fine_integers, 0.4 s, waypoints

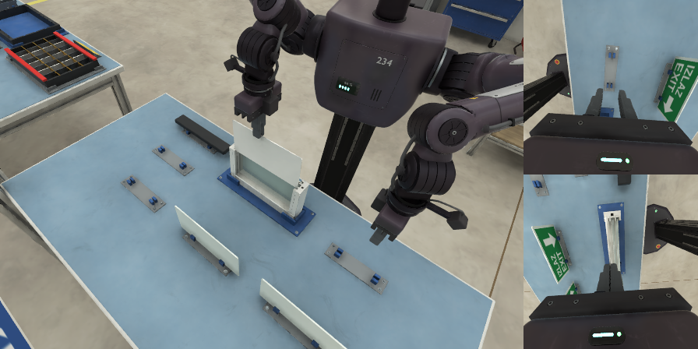R 396 -173 263, 1 4 -100, -98 20 0, 1. L 476 174 191, 0 -1 -100, 98 -20 0, 28. Base. Camera 883 71 762, -57 -27 -77, -47 88 4
39619,-17315,26322,-19615,24086,426,84,47565,17424,19085,24342,19780,-99,2826,0,0,0

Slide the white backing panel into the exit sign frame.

39711,-16872,21522,-19840,24322,77,0,47542,17437,19040,24349,19786,-88,2826,-2,2,1
